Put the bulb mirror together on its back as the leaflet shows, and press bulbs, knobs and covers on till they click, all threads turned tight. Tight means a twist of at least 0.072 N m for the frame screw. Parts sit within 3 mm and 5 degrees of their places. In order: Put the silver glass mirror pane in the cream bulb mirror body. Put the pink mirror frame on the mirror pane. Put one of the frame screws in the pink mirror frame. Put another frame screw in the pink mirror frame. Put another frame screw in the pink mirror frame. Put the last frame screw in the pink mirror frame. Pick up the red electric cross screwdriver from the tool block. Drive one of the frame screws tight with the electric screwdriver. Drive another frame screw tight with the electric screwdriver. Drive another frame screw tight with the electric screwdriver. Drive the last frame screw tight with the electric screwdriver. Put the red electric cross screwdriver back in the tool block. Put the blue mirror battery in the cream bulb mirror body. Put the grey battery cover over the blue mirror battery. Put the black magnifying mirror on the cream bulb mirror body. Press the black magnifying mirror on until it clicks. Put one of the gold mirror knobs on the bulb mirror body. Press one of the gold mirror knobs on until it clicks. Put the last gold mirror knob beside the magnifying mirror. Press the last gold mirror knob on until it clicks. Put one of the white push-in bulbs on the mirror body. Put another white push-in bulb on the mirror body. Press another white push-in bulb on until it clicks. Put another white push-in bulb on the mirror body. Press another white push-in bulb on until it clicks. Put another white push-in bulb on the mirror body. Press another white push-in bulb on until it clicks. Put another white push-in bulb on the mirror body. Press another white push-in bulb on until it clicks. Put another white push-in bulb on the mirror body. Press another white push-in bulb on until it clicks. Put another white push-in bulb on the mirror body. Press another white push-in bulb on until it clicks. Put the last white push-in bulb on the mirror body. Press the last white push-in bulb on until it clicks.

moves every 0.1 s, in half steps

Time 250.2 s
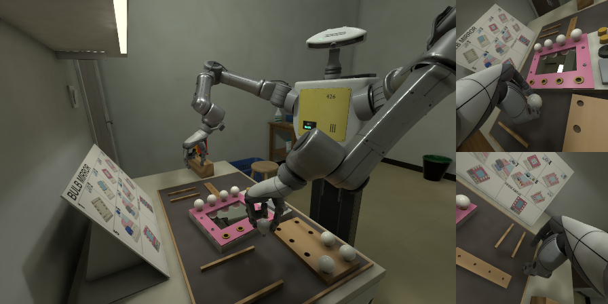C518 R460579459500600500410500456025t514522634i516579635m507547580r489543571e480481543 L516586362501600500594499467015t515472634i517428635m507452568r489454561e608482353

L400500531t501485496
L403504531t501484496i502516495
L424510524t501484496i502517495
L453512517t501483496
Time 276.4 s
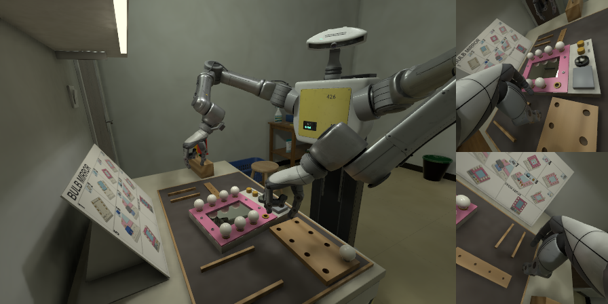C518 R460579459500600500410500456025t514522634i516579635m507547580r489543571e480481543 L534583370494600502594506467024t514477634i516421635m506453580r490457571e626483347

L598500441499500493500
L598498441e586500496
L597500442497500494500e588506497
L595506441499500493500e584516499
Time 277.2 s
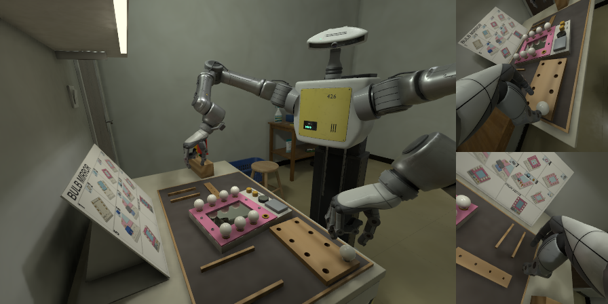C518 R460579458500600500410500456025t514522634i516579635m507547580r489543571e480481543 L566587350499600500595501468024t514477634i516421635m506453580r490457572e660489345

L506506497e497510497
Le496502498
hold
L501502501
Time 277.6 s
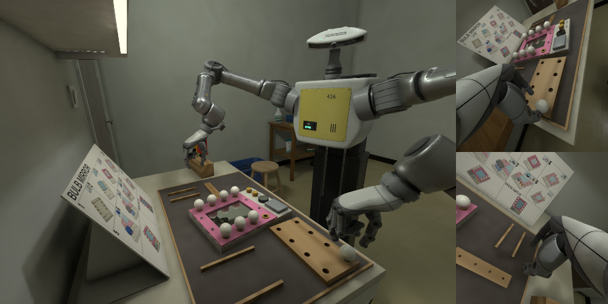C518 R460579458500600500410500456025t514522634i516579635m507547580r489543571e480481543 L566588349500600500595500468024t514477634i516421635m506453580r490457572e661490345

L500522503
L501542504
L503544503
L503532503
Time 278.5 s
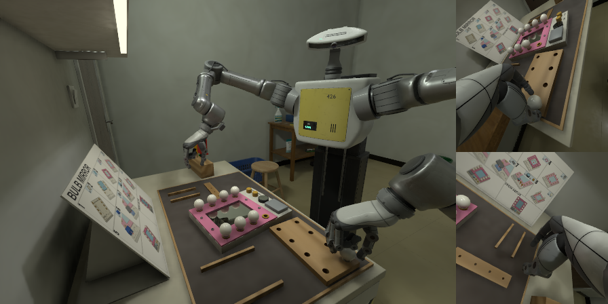C518 R460579458500600500410500456025t514522634i516579635m507547580r489543571e480481543 L566597350500600500595500468024t514477634i516422635m506453580r490457572e659496343

hold
Lt501496500i500505500
Lt501497500i500504500
Lt500501500i500501500
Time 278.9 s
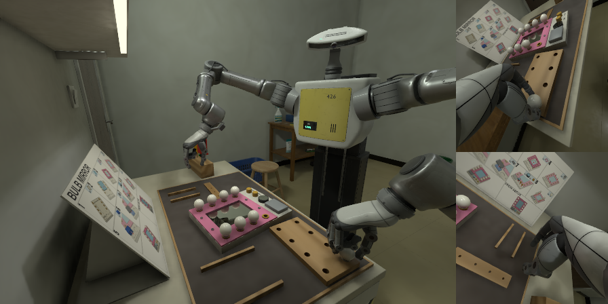C518 R460579458500600500410500456025t514522634i516579635m507547580r489543571e480481543 L566597350500600500595500468018t515474634i517426636m506453580r490457572e659496343

Lt501486497i502515496m500500499r500500498
Lt503472491i504528490m500500496r500500497
L501496501t504465487i505534486r500500497
L501486501t503467488i504530488m500500497r500500497
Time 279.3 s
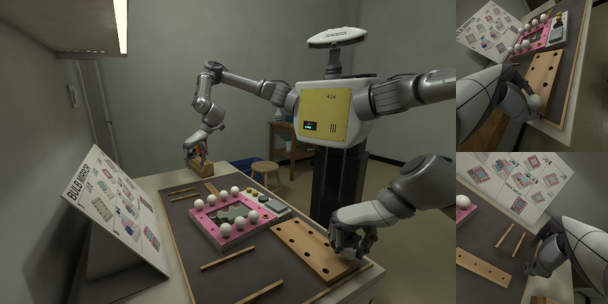C518 R460579458500600500410500456025t514522634i516579635m507547580r489543571e480481543 L566597350500600500595500468015t515472634i517429635m507453576r490457569e659496343

L501474501t503469489m500500497r500500497
L500462503t503471490i499527489m500500497r500500497
L497454508t505467488i489528487m500500497r500500497
L487458518t507462484i490533483m500500497r500500497
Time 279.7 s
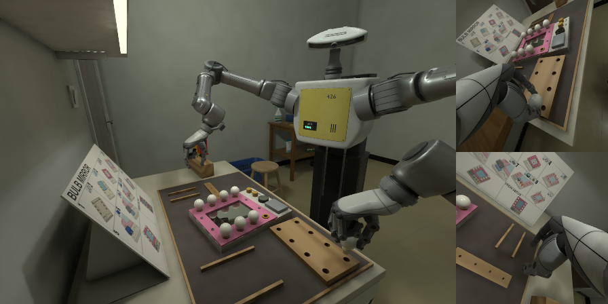C518 R460579458500600500410500456025t514522634i516579635m507547580r489543571e480481543 L566591350499600500595500468014t515472634i524430635m507453573r490457565e660492345

L471468530t506465487i498532486m500500497r500499497e475486499
L447480552t506471490i503524491m500500497r500499497e441486495
L428490573t505478494i502517495m500500497e411480496
L418494585t505484496i501511497m500499498r499499498
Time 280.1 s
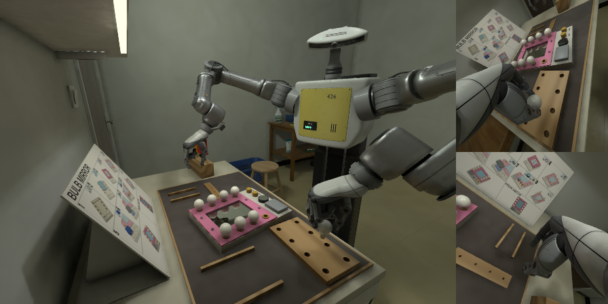C518 R460579458500600500410500456025t514522634i516579635m507547580r489543571e480481543 L554586362500600500595500468015t515473634i517430635m507452569r490456561e650487344

L416496586t505488497i500508498m500499498
L418496585t504491498i500505498r500498499
L419498584500500500500t504493499i500505499r500498500
L419500584t504489498i501511498m500500501r500499500
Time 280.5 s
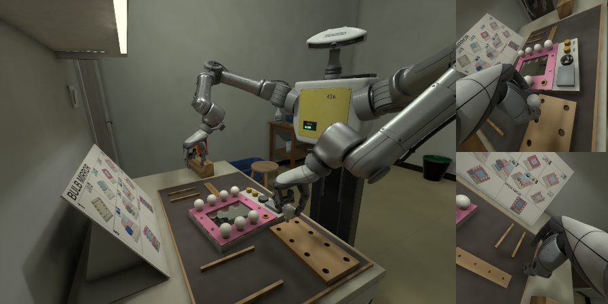C518 R460579459500600500410500456025t514522634i516579635m507547580r489543571e480481543 L537586379501600500595499468016t515472634i516427635m507452567r489453560e625480348

L421504579t505482495i503518495r500500501
L438508563t505479494i504522493
L460512543t504481495i503519494
L482508519t504481495r500500499
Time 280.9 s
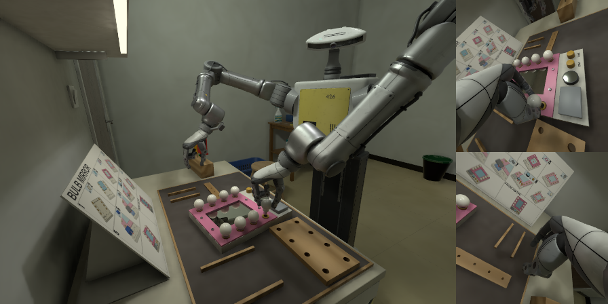C518 R460579459500600500410500456025t514522634i516579635m507547580r489543571e480481543 L525588390501600500595499467015t515472634i517429635m507452568r489454561e606478355

Lt504481495i502518495
Lt504481495
L503498500t504482495i502517495m500500499
L503500500t504483496i502516496
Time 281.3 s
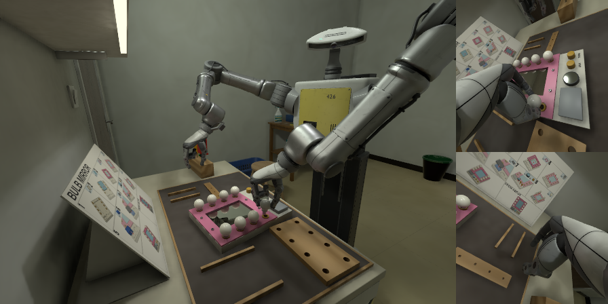C518 R460579459500600500410500456025t514522634i516579635m507547580r489543571e480481543 L525588391500600500595500468015t515472634i516428635m507452568r489454560e605479355

L503502500t504484496
L504506499t504484496i502515496
L504508499t503485497
L504510499t503487497i502513496
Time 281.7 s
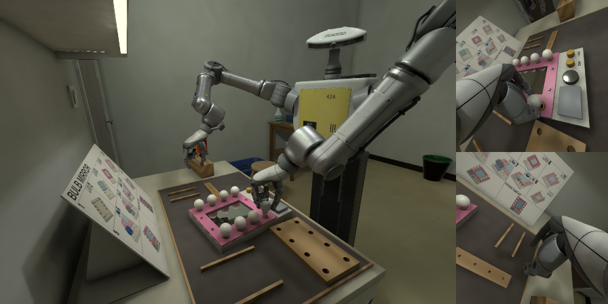C518 R460579459500600500410500456025t514522634i516579635m507547580r489543571e480481543 L525590390500600500595500467016t515472634i516428635m507452567r489454560e605480354

L503510500t503487497i502513497
L503510500t503488497i501511497
L501510501t503488497
L501510501t503488497
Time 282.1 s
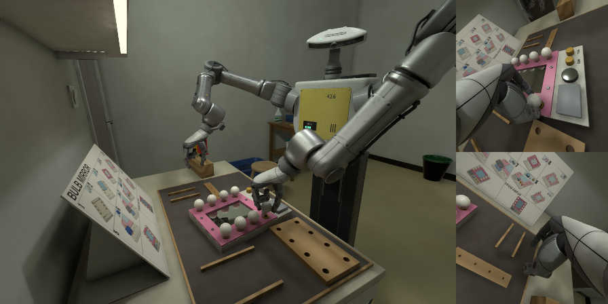C518 R460579459500600500410500456025t514522634i516579635m507547580r489543571e480481543 L525592390500600500595500468015t515472634i516429635m507452567r489454560e605482354

Lt503485497i502512497
Lt503484496i502514496
Lt503483496i502515496
L503500500t503484496i502514496
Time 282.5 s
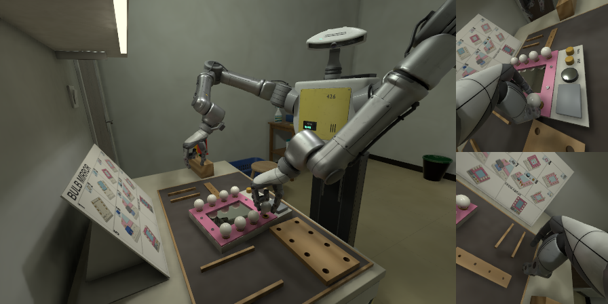C518 R460579459500600500410500456025t514522634i516579635m507547580r489543571e480481543 L525592390500600500595500468014t515471634i516430635m507452567r489454560e604482354

L503490500t503485496
L503476500t503486497i502513497
L501476501i502512497
L501486501t503487497
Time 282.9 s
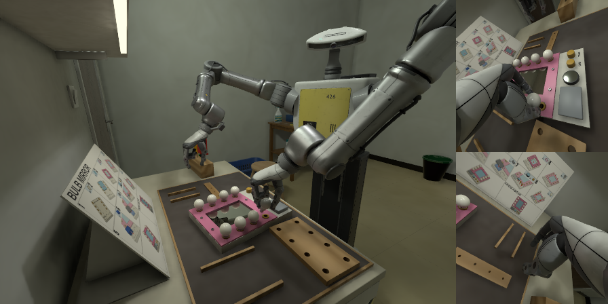C518 R460579459500600500410500456025t514522634i516579635m507547580r489543571e480481543 L525589390500600500595500468014t515470634i516429635m507452567r489454560e606480354

Lt502489497i501511497
Lt502491498i501509498
Lt502492498i501508498
L503498500t501493498
Lt501494499i501507499m500500501
L504498499t501493499r500500501
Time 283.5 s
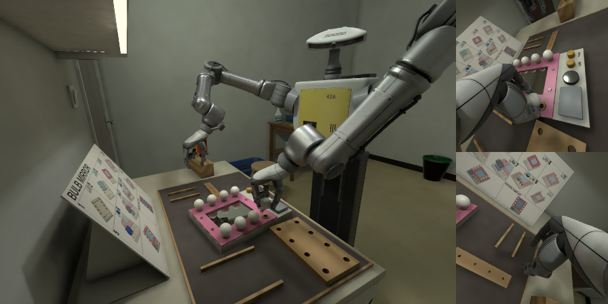C518 R460579459500600500410500456025t514522634i516579635m507547580r489543571e480481543 L525589390500600500595500468014t515471634i516429635m507452567r489454560e606479354

Lt501491498i501509498
L503498500t501492498i501508498
Lt501495499i501506498
Lt501496499i501505499m500500502r500500501
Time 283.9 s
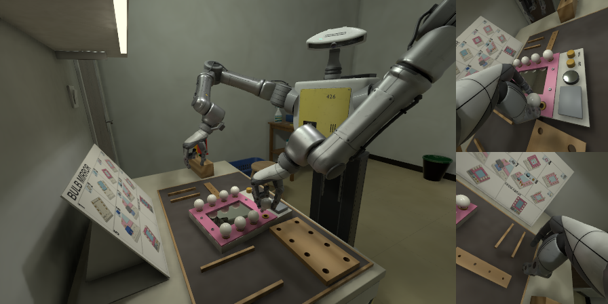C518 R460579459500600500410500456025t514522634i516579635m507547580r489543571e480481543 L525589390500600500595500468015t515471634i516429635m507452568r489454561e606479354

L503500500m500500503r500501502
L501504499t501492498i501507498
L500508500t501491498i501509498m501500500r500500499
L500510500t501490498i501510497m500500499
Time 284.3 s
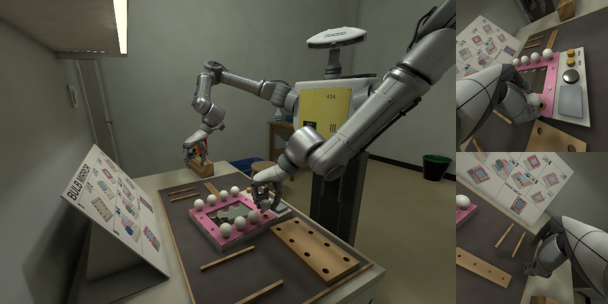C518 R460579459500600500410500456025t514522634i516579635m507547580r489543571e480481543 L525590390500600500595500468014t515471634i516429635m507452570r489454562e605480354

L500510500t501488497i501512497m500500498
L503510500t501488497i502512497
L504510502t501488497m500499499
L504510502t501488497r500499499
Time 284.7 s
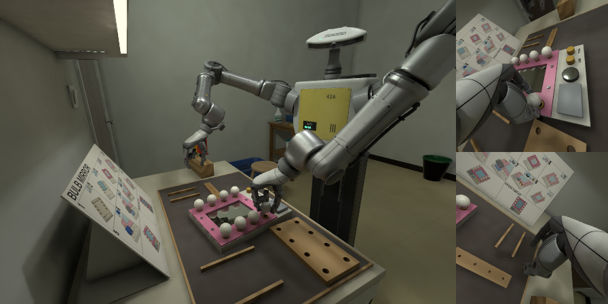C518 R460579459500600500410500456025t514522634i516579635m507547580r489543571e480481543 L525592390500600500595500468014t515471634i517429635m507451568r489454561e605482354

L503510500t501489497
L503498500t501488497
Lt501488497
Lt501488497
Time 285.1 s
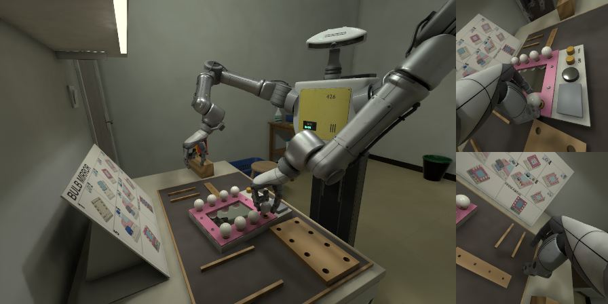C518 R460579459500600500410500456025t514522634i516579635m507547580r489543571e480481543 L525592390500600500595500468014t515471634i517430635m507451568r489453560e605482354

Lt501488497
Lt501488497
Lt501488497
L501496501t501486497i501513497
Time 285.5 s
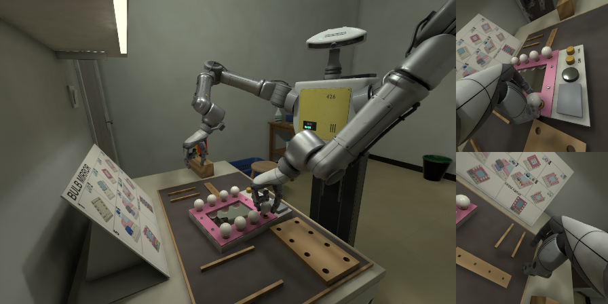C518 R460579459500600500410500456025t514522634i516579635m507547580r489543571e480481543 L525592390500600500595500468014t515471634i517430635m507451568r489453560e605482354

L501490501t501486497
L501486501t501487497
L503488500t500490498i502511497
Lt500493499i501509498
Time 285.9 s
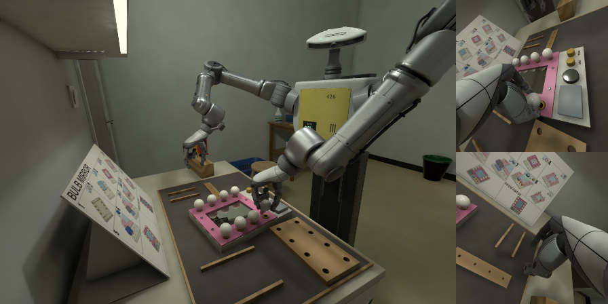C518 R460579459500600500410500456025t514522634i516579635m507547580r489543571e480481543 L525590390500600500595500468014t515471634i516429636m507451568r489453560e605481354

Lt500495499i501507498
Lt500496499i501505499m500501501r500501502
L500500500t500497499i501503499m500501503r500502503
L500500497t500497499m500501505r500502504
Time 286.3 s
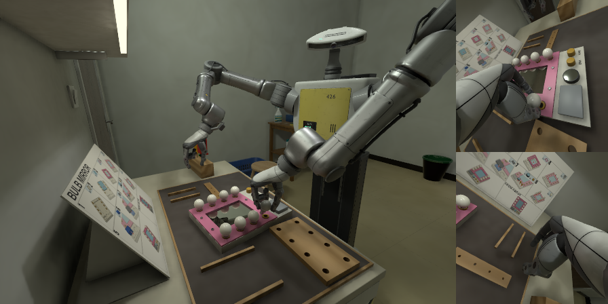C518 R460579459500600500410500456025t514522634i516579635m507547580r489543571e480481543 L525591390500600500595500467015t515472634i517429635m507452570r489455562e605481354

L500502497t500494499i501504499r500501503
Lt500491498i501508498m500500502r500500501
L503504500t500486497i501513497m500500499r500499499
L503506500t500486496i501515496m500500497r500499498
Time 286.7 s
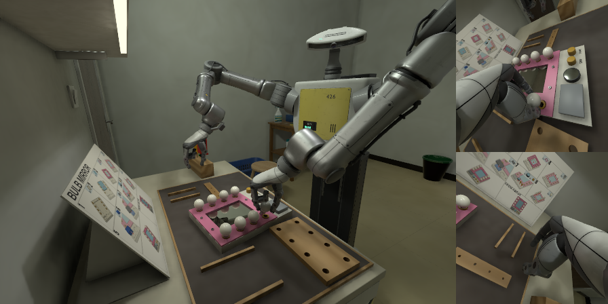C518 R460579459500600500410500456025t514522634i516579635m507547580r489543571e480481543 L524592389500600500595500468013t515471634i516429635m507452572r489454564e605482354

L501510501t501486496i502514496r500499497
L501510501t500488497i502512497m500499497
L503510500t500491498i502510498
L503508500t499491498m500499498r500500499
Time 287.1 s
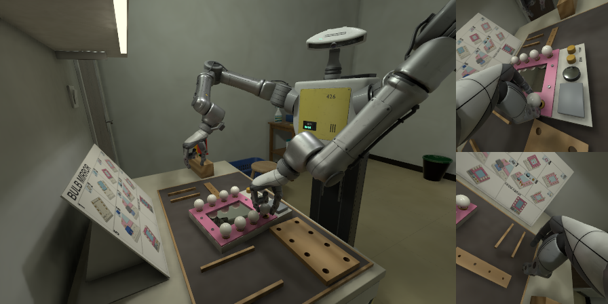C518 R460579459500600500410500456025t514522634i516579635m507547580r489543571e480481543 L524593389500600500595500468014t515471634i517429635m507451569r489454561e605483353

L503498500t499491498i501509498
Lt500491498
Lt500491498
Lt499491498
